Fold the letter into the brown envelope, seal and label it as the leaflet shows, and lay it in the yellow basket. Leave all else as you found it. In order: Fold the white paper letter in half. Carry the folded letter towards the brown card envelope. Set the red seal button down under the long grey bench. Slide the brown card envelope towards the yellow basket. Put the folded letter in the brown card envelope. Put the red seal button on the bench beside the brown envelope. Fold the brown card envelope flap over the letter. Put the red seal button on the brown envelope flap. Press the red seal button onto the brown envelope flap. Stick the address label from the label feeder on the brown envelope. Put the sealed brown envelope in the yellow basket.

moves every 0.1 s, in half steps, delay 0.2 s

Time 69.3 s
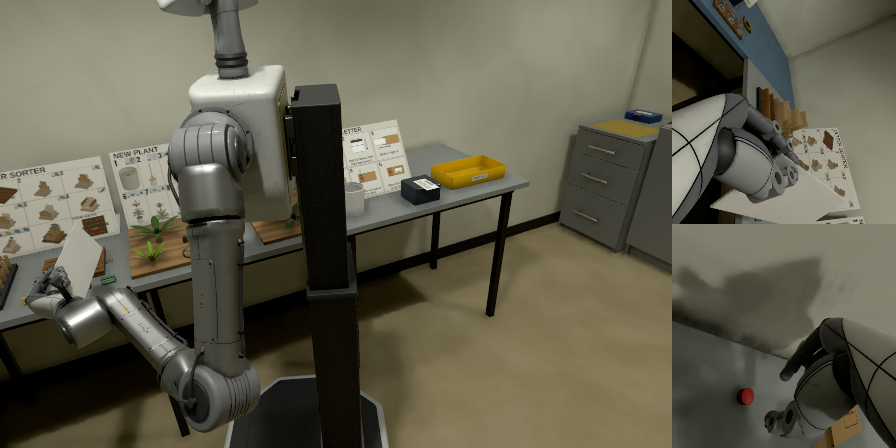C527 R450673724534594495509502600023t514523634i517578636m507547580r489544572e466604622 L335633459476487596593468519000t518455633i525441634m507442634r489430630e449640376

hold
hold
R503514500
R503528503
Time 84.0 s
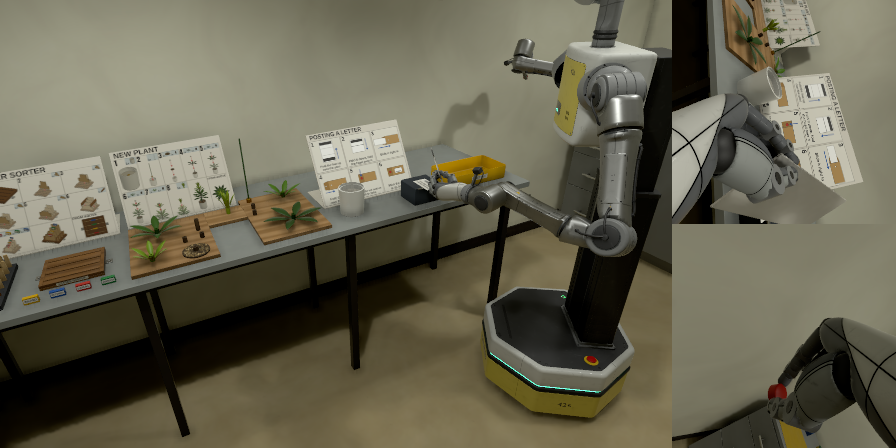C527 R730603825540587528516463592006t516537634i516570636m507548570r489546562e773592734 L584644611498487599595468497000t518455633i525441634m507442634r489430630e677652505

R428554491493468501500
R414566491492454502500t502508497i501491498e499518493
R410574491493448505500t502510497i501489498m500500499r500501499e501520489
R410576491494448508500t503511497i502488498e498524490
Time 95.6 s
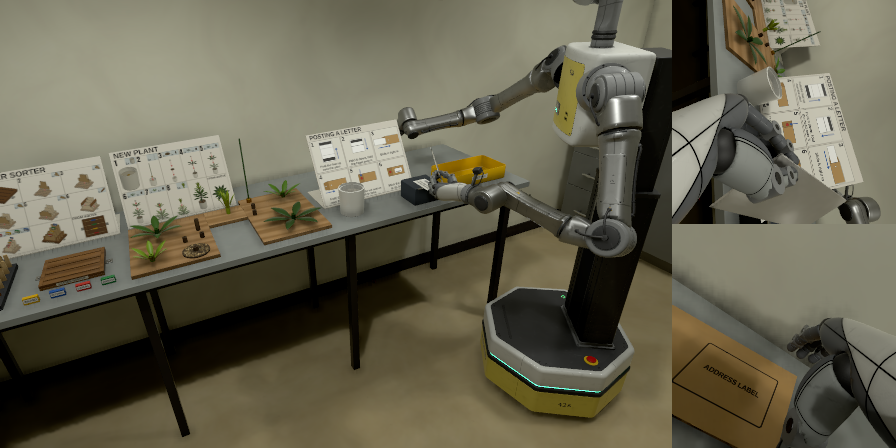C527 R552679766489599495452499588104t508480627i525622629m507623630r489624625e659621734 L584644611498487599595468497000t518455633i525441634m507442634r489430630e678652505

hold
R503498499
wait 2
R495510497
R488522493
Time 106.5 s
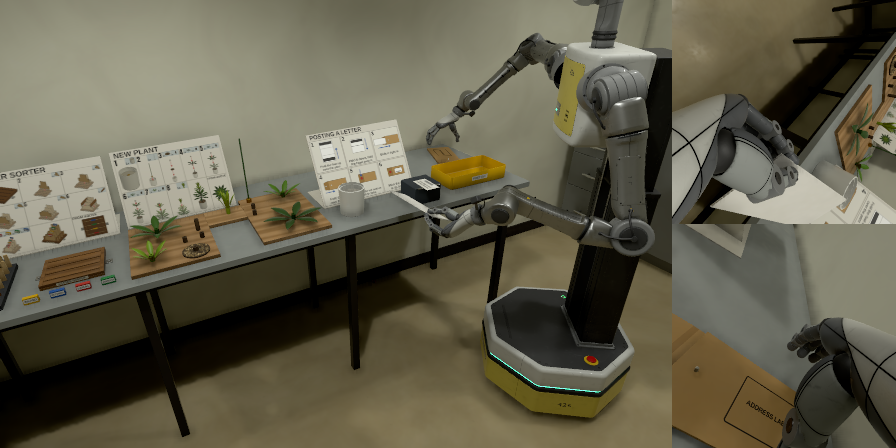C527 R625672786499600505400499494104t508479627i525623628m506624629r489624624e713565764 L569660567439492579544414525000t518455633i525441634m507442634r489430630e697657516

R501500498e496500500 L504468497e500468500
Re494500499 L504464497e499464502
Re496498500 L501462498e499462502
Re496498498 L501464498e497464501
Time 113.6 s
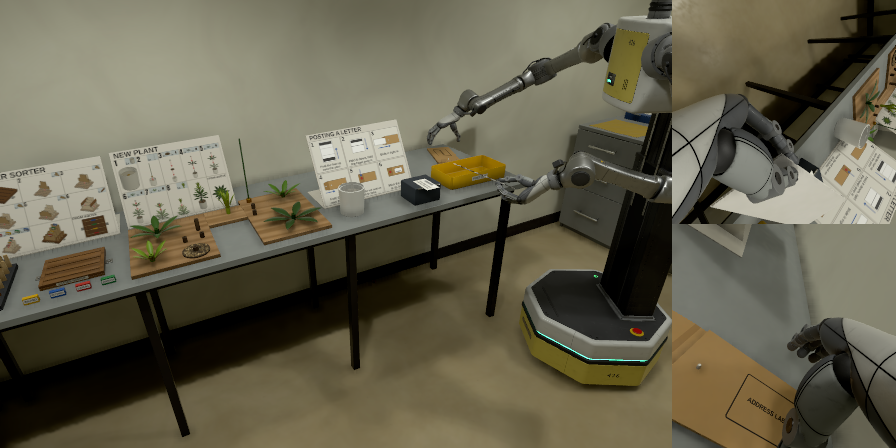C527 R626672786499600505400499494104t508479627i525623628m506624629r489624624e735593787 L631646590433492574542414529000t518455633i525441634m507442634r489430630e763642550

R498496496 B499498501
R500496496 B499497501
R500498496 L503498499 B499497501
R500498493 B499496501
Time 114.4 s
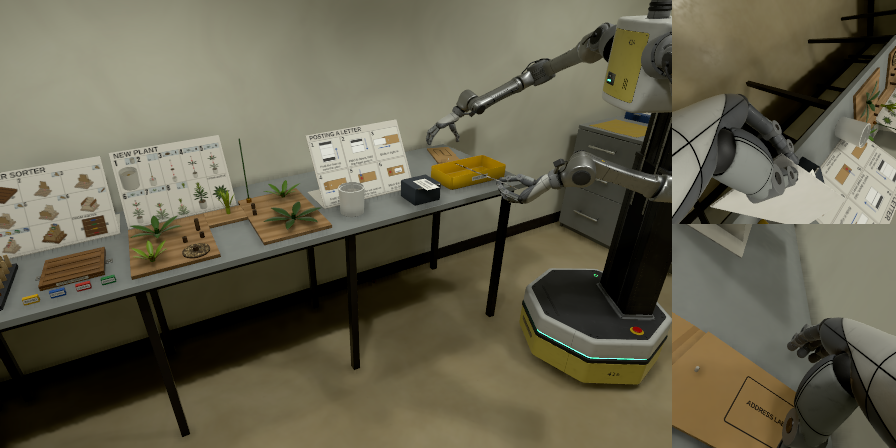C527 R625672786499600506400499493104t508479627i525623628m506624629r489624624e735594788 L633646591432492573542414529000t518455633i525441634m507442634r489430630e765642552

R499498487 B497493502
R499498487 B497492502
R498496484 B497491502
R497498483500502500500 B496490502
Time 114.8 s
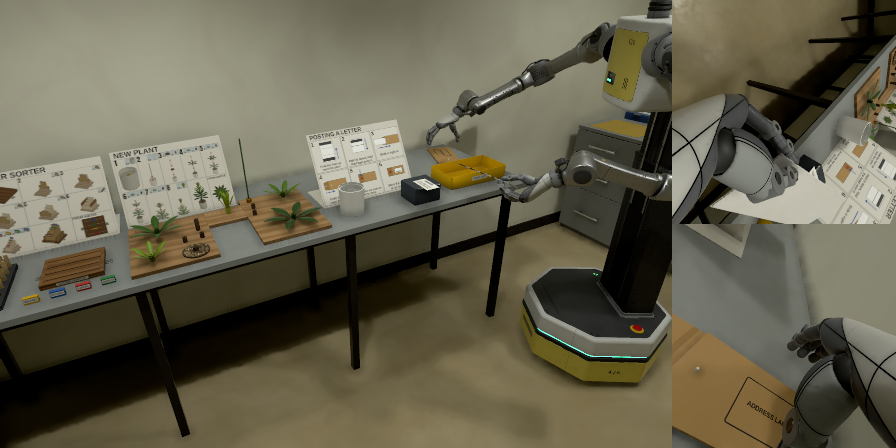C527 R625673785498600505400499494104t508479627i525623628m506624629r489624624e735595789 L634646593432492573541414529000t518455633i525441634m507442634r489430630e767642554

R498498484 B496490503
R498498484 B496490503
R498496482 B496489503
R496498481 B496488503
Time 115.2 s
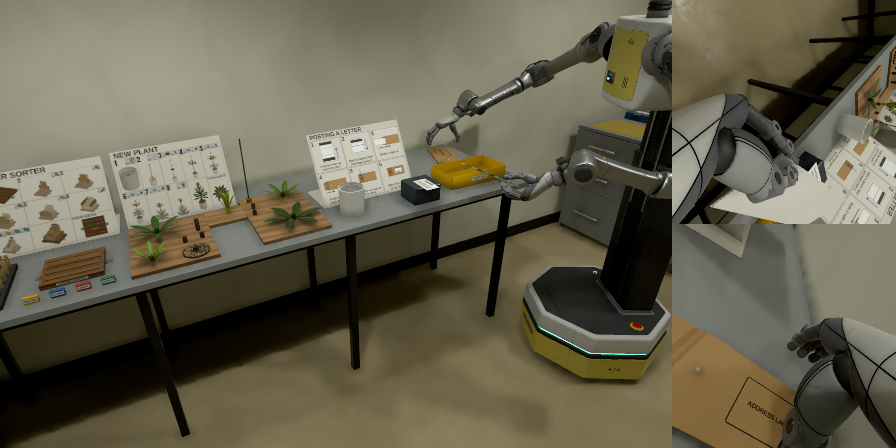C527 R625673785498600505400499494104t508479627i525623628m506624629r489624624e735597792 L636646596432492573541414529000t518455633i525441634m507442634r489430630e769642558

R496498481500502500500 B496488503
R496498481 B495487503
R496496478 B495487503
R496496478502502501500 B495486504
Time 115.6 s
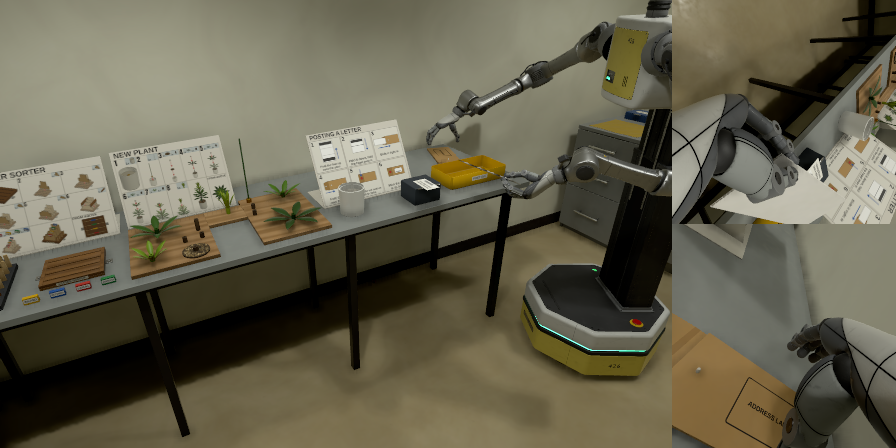C527 R625673785498600505400499494104t508479627i525623628m506624629r489624624e735598795 L639646600431492572541414530000t518455633i525441634m507442634r489430630e772642563

R496498478 B495486504
R496498478 B494486504
R496498478 B494485503
R494496477500502500500 B494485504
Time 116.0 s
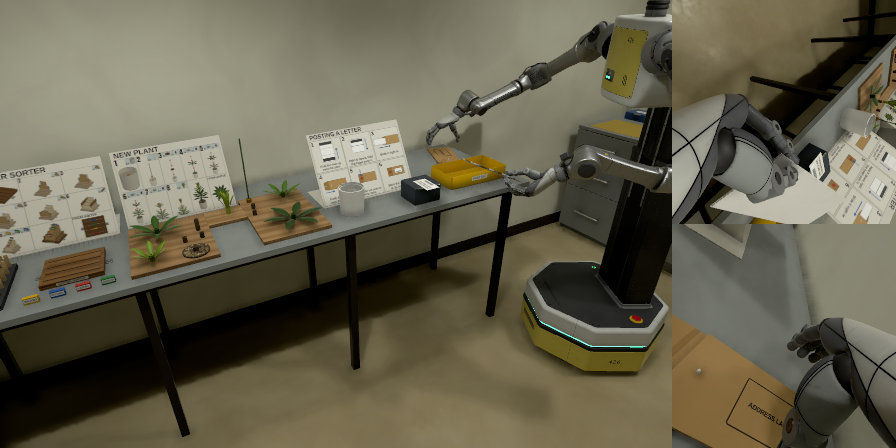C527 R625672785498600505400498494104t508479627i525623628m506624629r489624624e736601799 L642646603430492571541414530000t518455633i525441634m507442634r489430630e775642569

R494496477 B495485504
R495498477 B494484504
R494498474500502500500 B494484504
R496498475 B494484504
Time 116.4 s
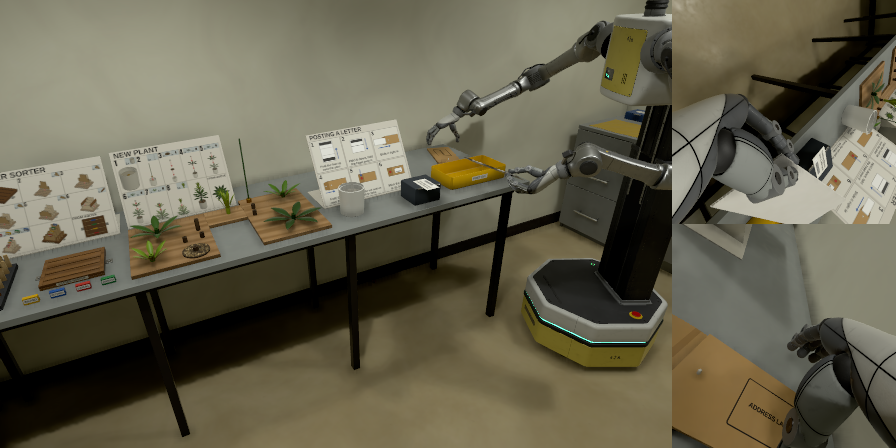C527 R625672785498600505400499494104t508479627i525623628m506624629r489624624e735603803 L646646609429492570540414531000t518455633i525441634m507442634r489430630e779642575

R496496475 B494483504
R496498475500502500500 B494483504
R494500474 B494484505
R493498475 B494484505
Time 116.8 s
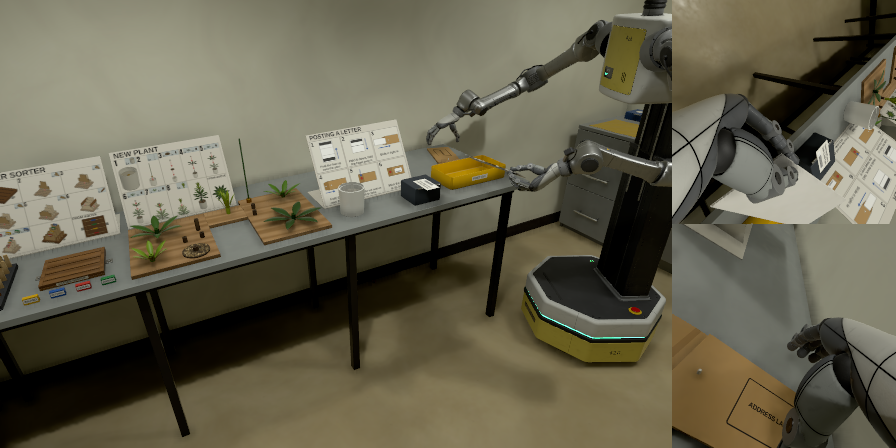C527 R625672785498600505400499493104t508479627i525623628m506624629r489624624e735605807 L649646614428492569540414531000t518455633i525441634m507442634r489430630e783642582

R493496475500502500500 B494483504
R495496474500502500500 B494483504
R496498475 B493483504
R495498476502502501500 B493483504
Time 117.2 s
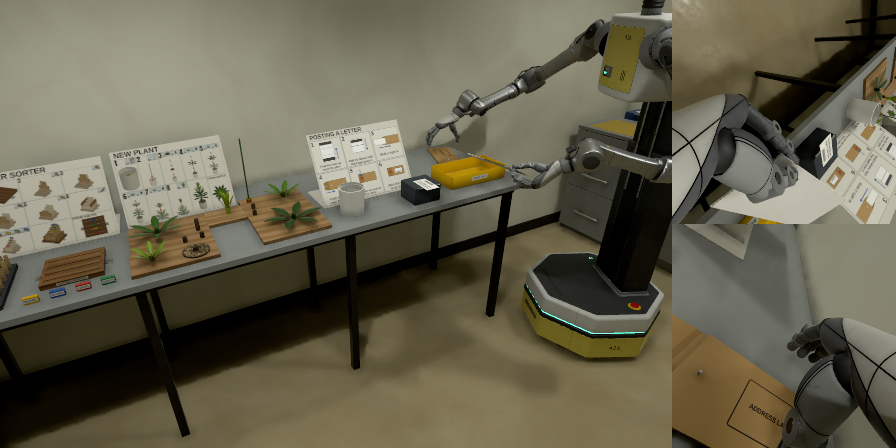C527 R625672784499600505400499494104t508479627i525623628m506624629r489624624e734607810 L653646619428492568539414532000t518455633i525441634m507442634r489430630e787642589

R494498475 B494483504
R494498475500502500500 B494484504
R494498475 B494484504
R497498475 B494484504
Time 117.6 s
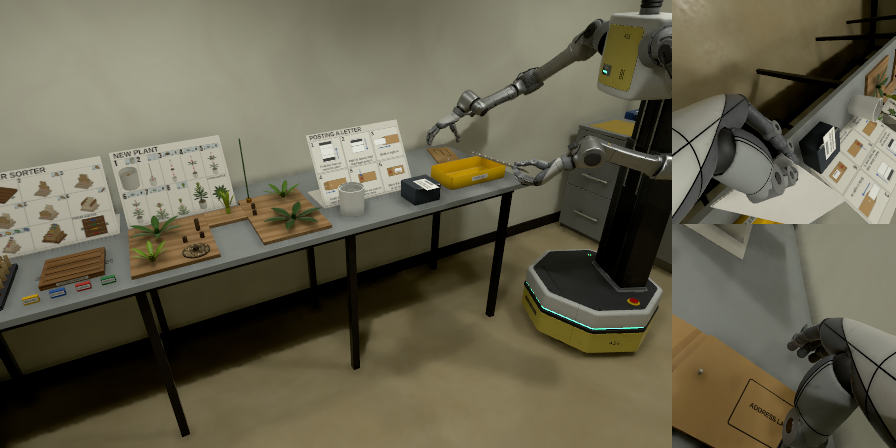C527 R625672784498600505400498494104t508479627i525623628m506624629r489624624e734610814 L657646625427492568539414532000t518455633i525441634m507442634r489430630e791642596

R496496476500502500500 B494484505
R494498478 B494485504
R496498476e486502489 B494485504
R496498476500502500500 B495485504
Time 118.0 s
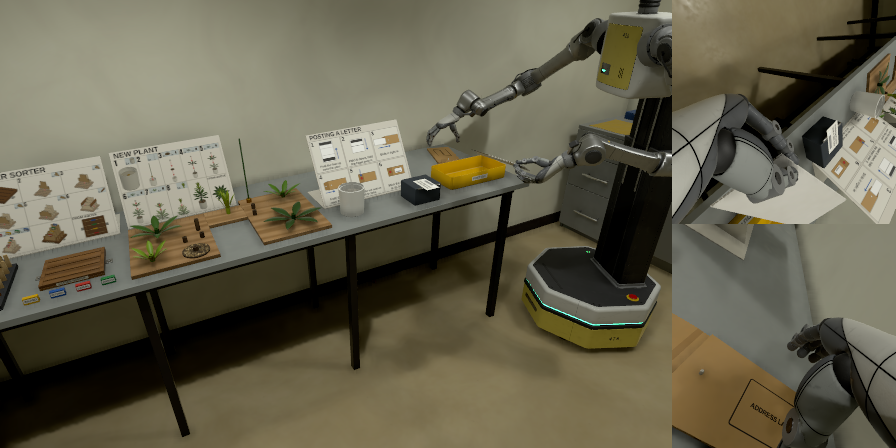C527 R625672784499600505400499494104t508479627i525623628m506624629r489624624e732611817 L660646630426492567539414533000t518455633i525441634m507442634r489430630e795642603

R495496478 B495485504
R496498479 B495486503
R496498479 B495486503
R496498479502502501500 B495487504
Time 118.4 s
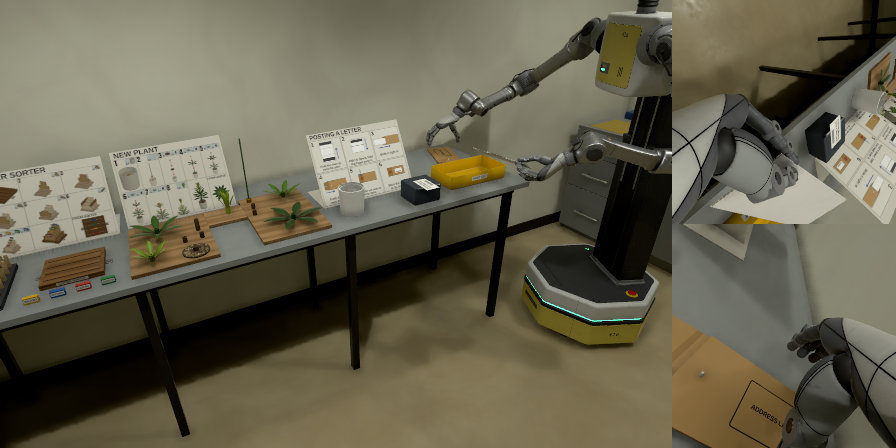C527 R625672784499600505400499494104t508479627i525623628m506624629r489624624e731612820 L663646635425492566538414533000t518455633i525441634m507442634r489430630e798642609

R495498481 B495487504
R497496482 B495487503
R497496482 B495488503
R498498483 B496489503
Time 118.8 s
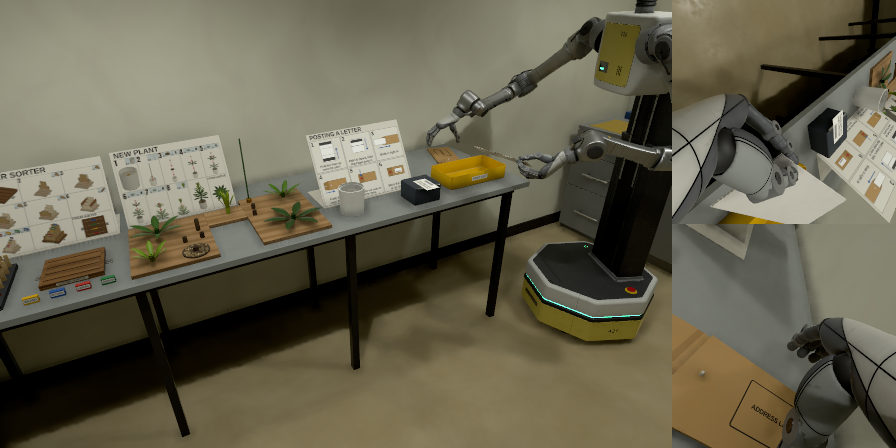C527 R625673784498600506400499494104t508479627i525623628m506624629r489624624e730614822 L666646639424492565538414534000t518455633i525441634m507442634r489430630e801642615

R497498482500502500500 B496489503
R497498485 B496490503
R499498486 B496490502
R499498486 B497491502
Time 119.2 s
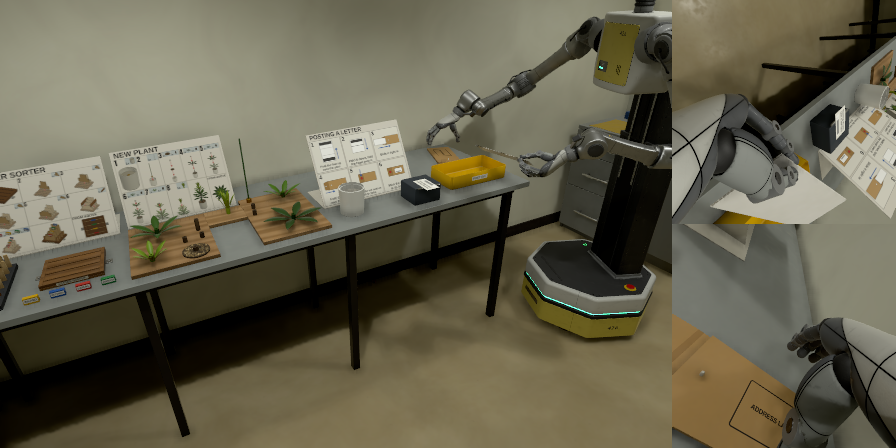C527 R625672783498600506400499493104t508479627i525623628m506624629r489624624e729615825 L668646643424492564538414534000t518455633i525441634m507442634r489430630e804642620

R498498487 B497492502
R498498487500502500500 B497492502
R499498489 B497493502
R499498492 B498494502
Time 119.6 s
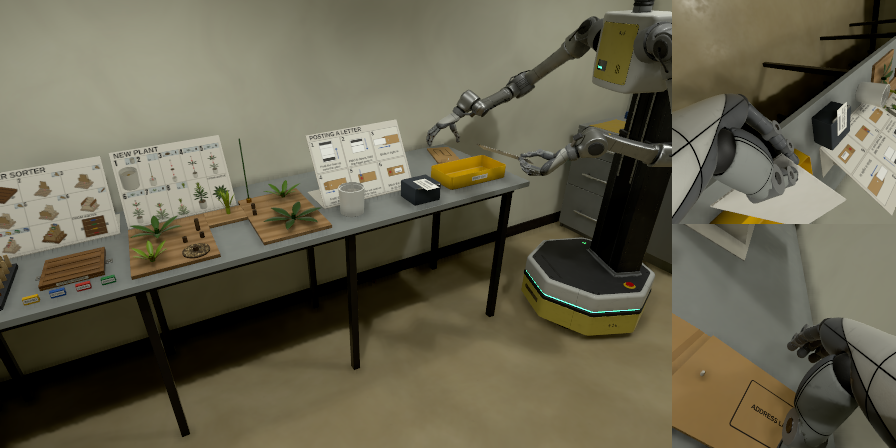C527 R625672783499600506400499493104t508479627i525623628m506624629r489624624e728616826 L670646646423492564538414534000t518455633i525441634m507442634r489430630e806642624

R499498492 B498494501
R499498492 B498495501
R501498493 B498496501
B499496501
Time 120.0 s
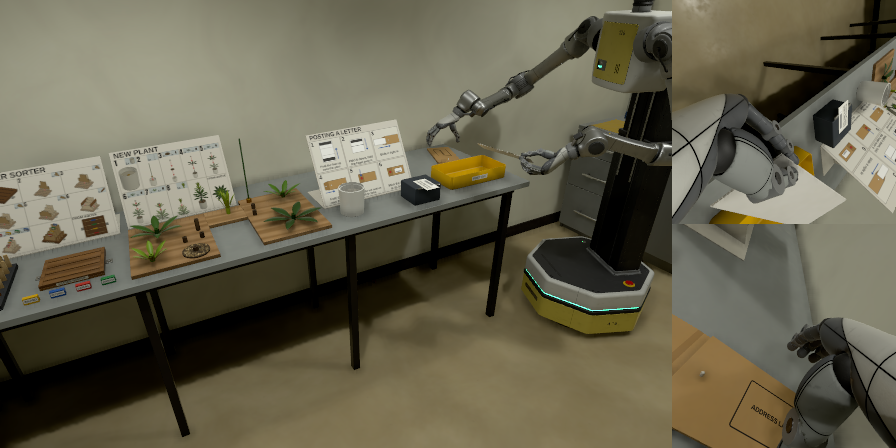C527 R625672783499600506400499493104t508479627i525623628m506624629r489624624e728616827 L671646648423492563537414534000t518455633i525441634m507442634r489430630e807642627

R502498494 B499497501
R500498497
R500498497 B499499500
hold
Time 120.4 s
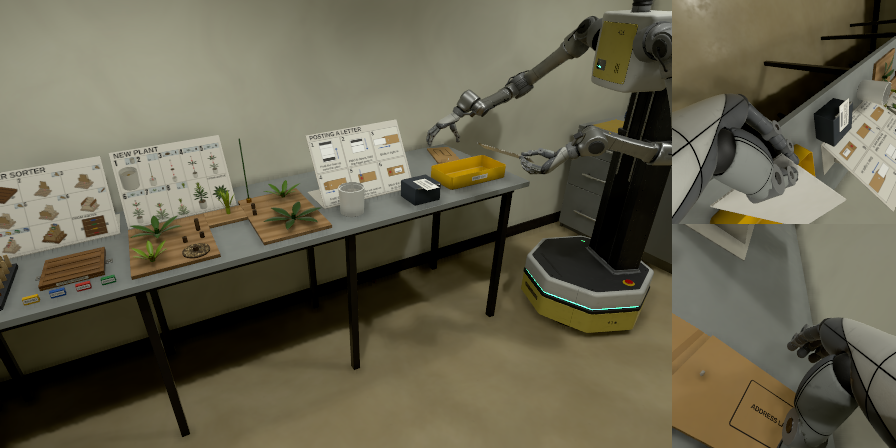C527 R625672783499600506400499493104t508479627i525623628m506624629r489624624e728616828 L672646649423492563537414534000t518455633i525441634m507442634r489430630e808642629

hold
hold
hold
E501500
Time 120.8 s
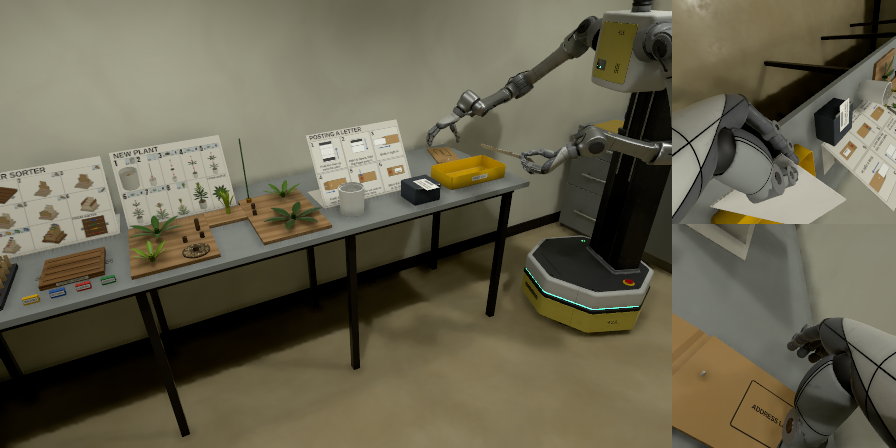C527 R625672783499600506400499493104t508479627i525623628m506624629r489624624e728617827 L672646650423492563537414534000t518455633i525441634m507442634r489430630e808642629

E515501
E542503
E576505
E607506
E627507
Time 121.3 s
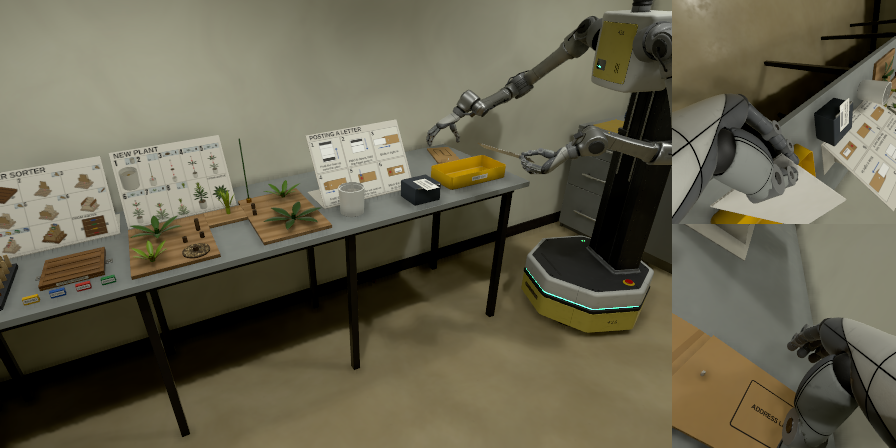C527 R625672783499600506400499493104t508479627i525623628m506624629r489624624e728617828 L672646650423492563537414534000t518455633i525441634m507442634r489430630e808642629

E633508
E624507
E599506
E564504
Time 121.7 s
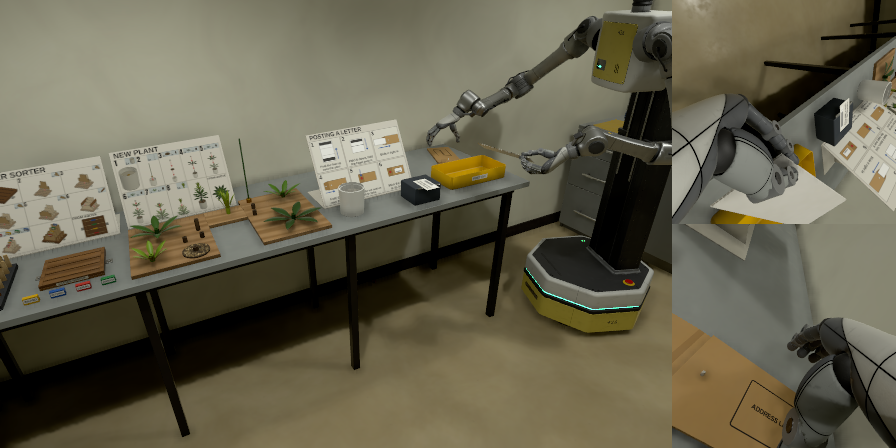C527 R625672783499600506400499493104t508479627i525623628m506624629r489624624e728617828 L672646650423492563537414534000t518455633i525441634m507442634r489430630e808642629

hold
hold
hold
hold
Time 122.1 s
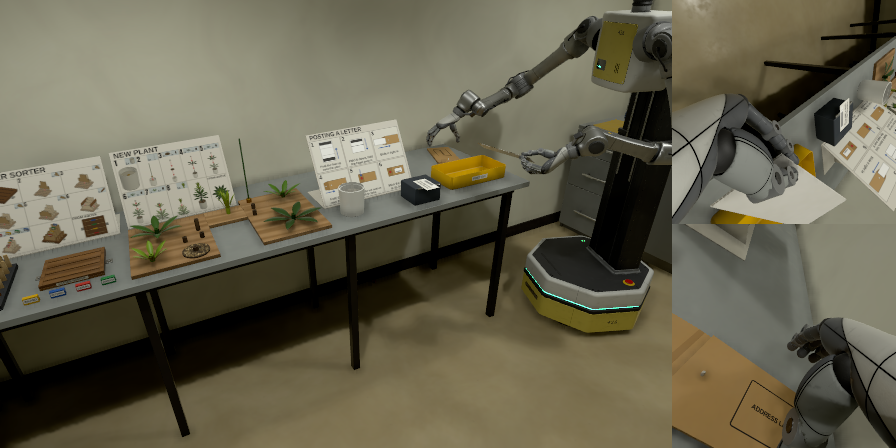C527 R625672783499600506400499493104t508479627i525623628m506624629r489624624e728617828 L672646650423492563537414534000t518455633i525441634m507442634r489430630e808642629

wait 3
R502498498
B500499500
R500498496 B499498500
R500498496 B499497501
R500498494 B499496501
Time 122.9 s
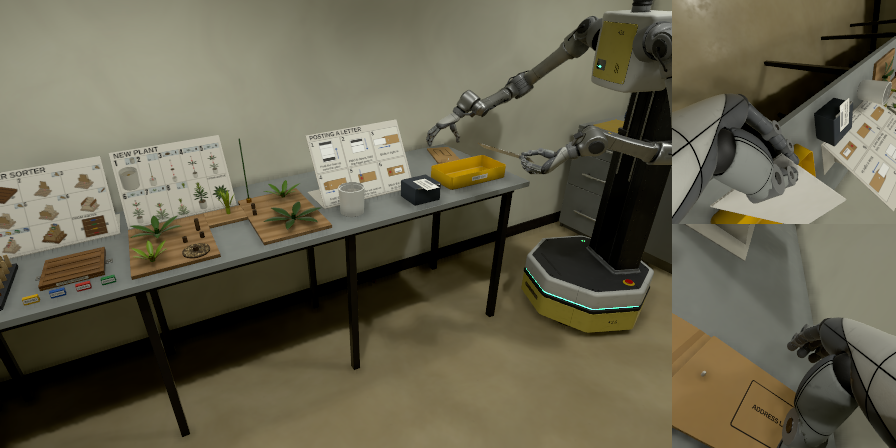C527 R625672783499600506400499493104t508479627i525623628m506624629r489624624e728617828 L672646650423492563537414534000t518455633i525441634m507442634r489430630e808642629

R500498492 B498495501
R498498492 B498495501
R499496490 B498494501
R499498488 B497493501
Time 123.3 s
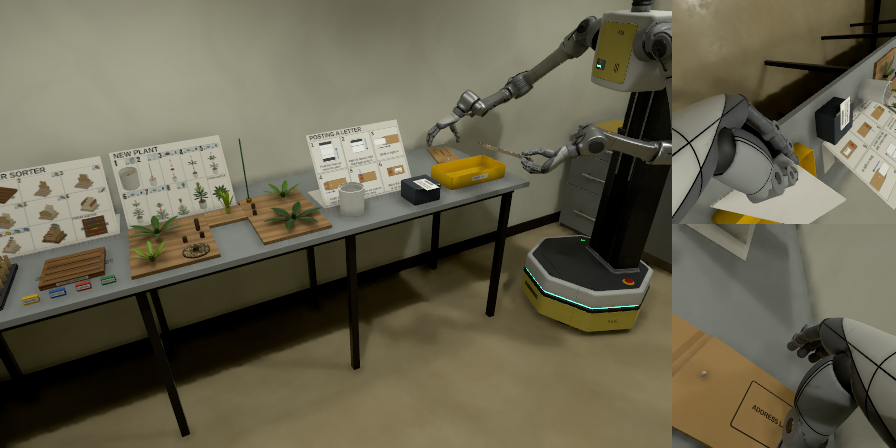C527 R625672783499600506400499493104t508479627i525623628m506624629r489624624e727617828 L672646651423492563537414534000t518455633i525441634m507442634r489430630e809642631

R499498488500502500500 B497492501
R499498488 B497491502
R497498486 B496490502
R497498484 B496490502
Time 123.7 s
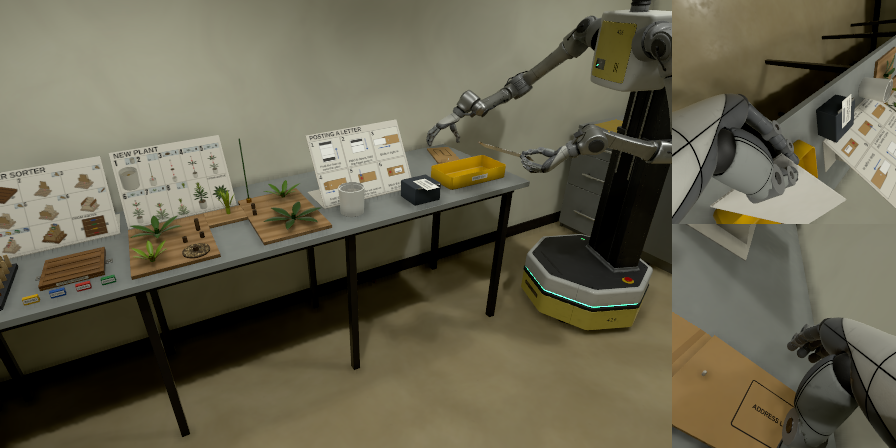C527 R625672783499600506400499493104t508479627i525623628m506624629r489624624e727617829 L674646653423492563537414535000t518455633i525441634m507442634r489430630e810642634

R497496484 B496489502
R495498482 B496488502
R495498482500502500500 B496488502
R497498480 B495488502
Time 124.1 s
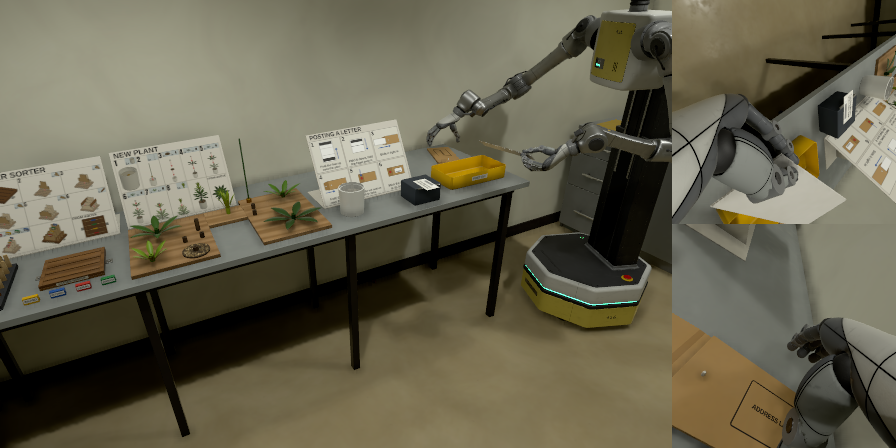C527 R625672783499600506400499493104t508479627i525623628m506624629r489624624e726618830 L676646657422492562537414535000t518455633i525441634m507442634r489430630e812642638

R495498478 B495487502
R495498478 B495486502
R495498480 B495485503
R496500478500502500500 B495485503
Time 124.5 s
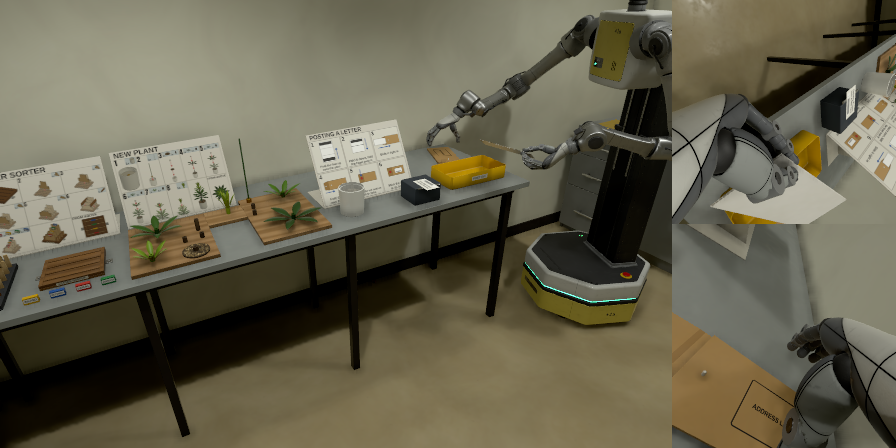C527 R625673783499600506400499493104t508479627i525623628m506624629r489624624e725619831 L677646661422492562536414535000t518455633i525441634m507442634r489430630e814642644

R496498476 B495485503
R494496475 B494485502
R494496475500502502500 B494484503
R496498476 B494484503
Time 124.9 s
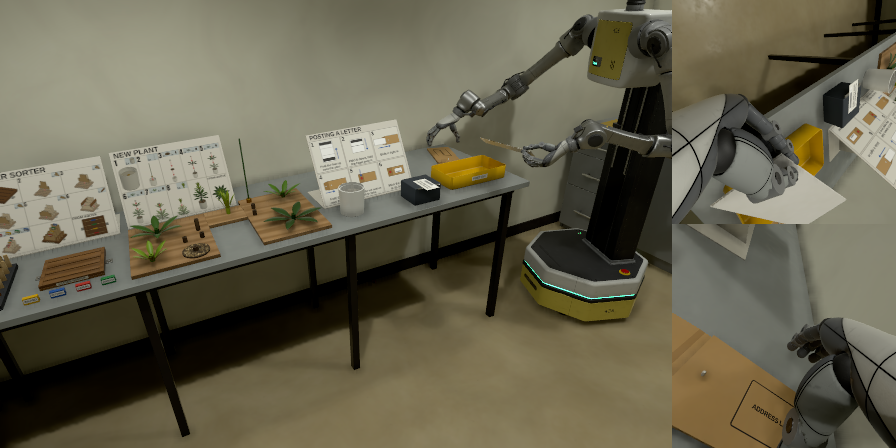C527 R625673783499600506400499493104t508479627i525623628m506624629r489624624e724619833 L680646667421492561536414535000t518455633i525441634m507442634r489430630e817642650

R496500476 B494484503
R494498475 B494483503
R494496475500502500500 B494483503
R492498475 B494484503
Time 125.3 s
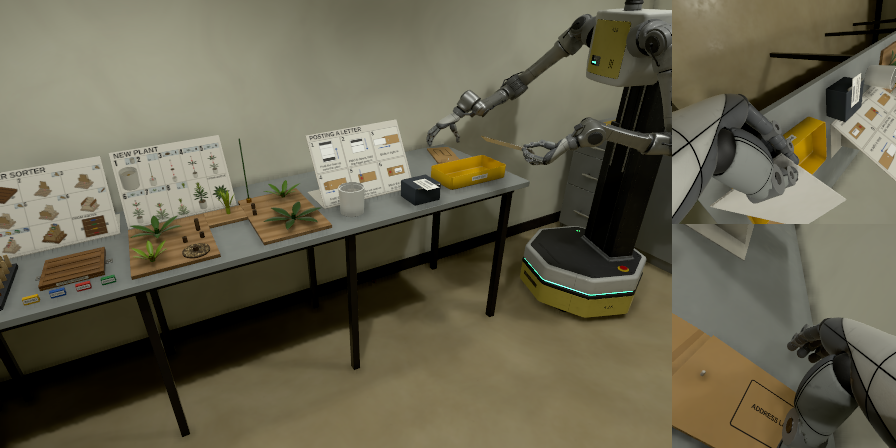C527 R626673783499600506400499493104t508479627i525623628m506624629r489624624e723620835 L682646673421492560536414536000t518455633i525441634m507442634r489430630e819642657

R494498473 B494484503
R494498473 B494483503
R494498475500502500500e486494479 B494483503
R494498477e486492479 B494483503
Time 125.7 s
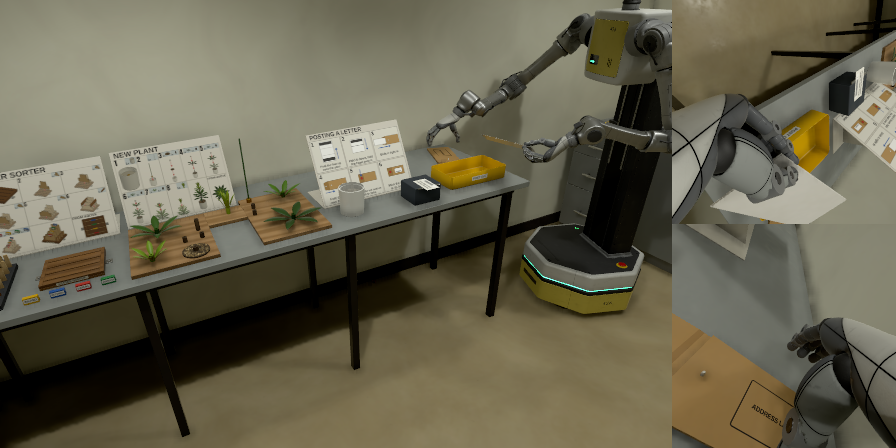C527 R625672783499600506400499493104t508479627i525623628m506624629r489624624e722619836 L685646679420492560536414536000t518455633i525441634m507442634r489430630e822642665

R494498477 B494484502
R494496475 B494484502
R494496475 B495485503
R495498475500502502500 B495485503
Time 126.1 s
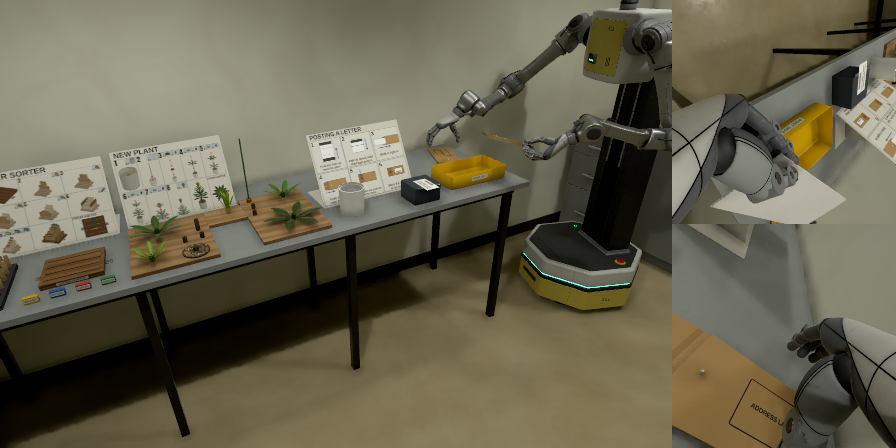C527 R625673784499600506400499493104t508479627i525623628m506624629r489624624e721618838 L687646685420492559535414536000t518455633i525441634m507442634r489430630e825642672

R496500477 B494485503
R496498477 B494485503
R496496481500502500500 B495486502
R496496479 B495487502
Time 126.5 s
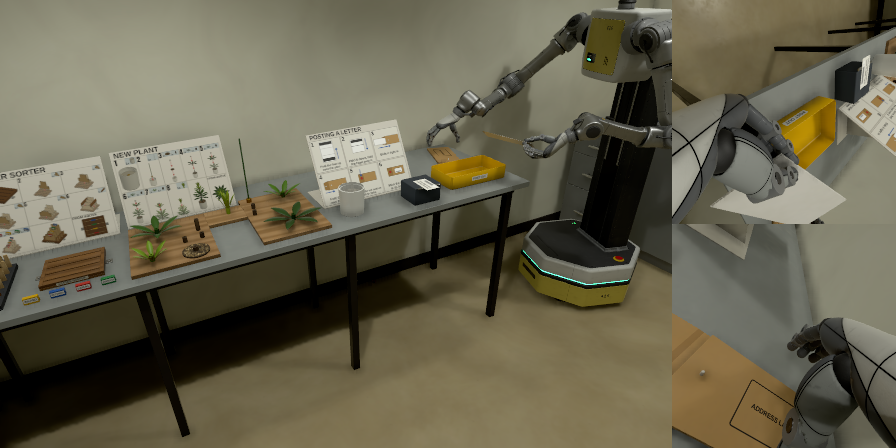C527 R625673784499600506400499493104t508479627i525623628m506624629r489624624e721618839 L690646691419492558535414537000t518455633i525441634m507442634r489430630e827642679

R494498479 B495487502
R496498481 B496487502
R496498483 B496488502
R496498483 B496489502
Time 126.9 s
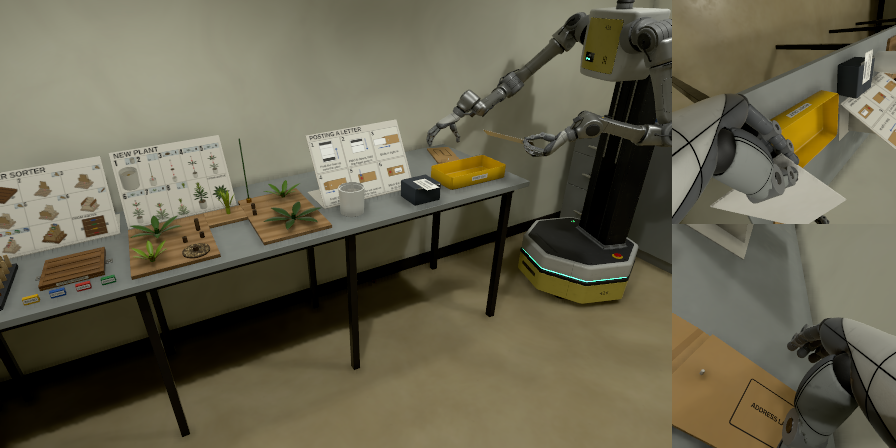C527 R626672784499600506400499494104t508479627i525623628m506624629r489624624e720617839 L692646696419492558535414537000t518455633i525441634m507442634r489430630e829642685

R498498484 B496489502
R500498486500502500500 B497490502
R498498488 B497491502
R498498488 B497492502
